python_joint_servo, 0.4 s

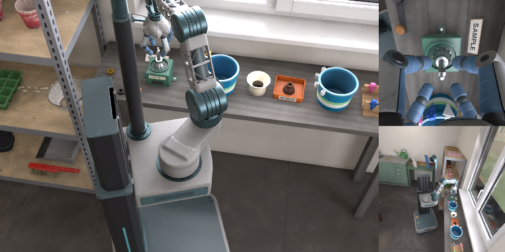R joints -45 -61 21 91 0 68 83, 68 511 171, 0 1 -100, 92 39 0, 52, tips 0 -35 157, 35 0 157, 0 35 157, -36 0 157. Torso joints 519. Base. Camera -66 -921 1494, 11 61 -79, 98 -19 -1
arm.servo_j([-0.781, -1.061, 0.364, 1.580, -0.004, 1.187, 1.444])
arm.gripper.move(0.052)
arm.move_thumb(0.000, -0.035, 0.157)
arm.move_index(0.035, 0.000, 0.157)
arm.move_middle(0.000, 0.035, 0.157)
arm.move_ring(-0.036, 0.000, 0.157)
torso.move(0.519)
base.move(0.000, 0.000, 0.000)

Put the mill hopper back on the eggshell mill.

arm.servo_j([-0.646, -1.147, 0.154, 1.727, 0.123, 1.129, 1.276])
arm.gripper.move(0.112)
arm.move_thumb(0.000, -0.067, 0.157)
arm.move_index(0.067, 0.000, 0.157)
arm.move_middle(0.000, 0.067, 0.157)
arm.move_ring(-0.067, 0.000, 0.157)
